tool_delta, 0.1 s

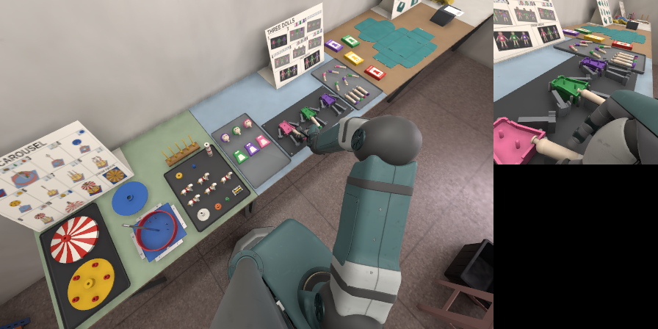R 270 758 506, -39 85 36, 71 3 70, 7, tips 16 31 124, 16 61 126, 7 45 65. Base. Head 53 66. Camera 1601, 0 91 41, 100 0 0

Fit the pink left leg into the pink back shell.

R500500500500500500505t500497500i500503500m500500500 E500500
